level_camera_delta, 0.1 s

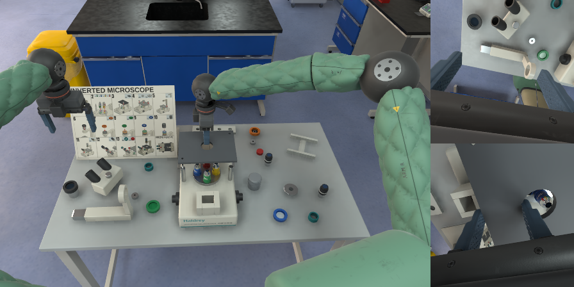R -20 753 795, 1 100 0, 5 0 -100, 53. L -417 611 671, 0 100 0, 100 0 6, 110. Camera 950, 1 71 71, 100 -2 0

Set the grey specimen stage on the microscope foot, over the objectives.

R500503500498500500489 L500500500500500500500
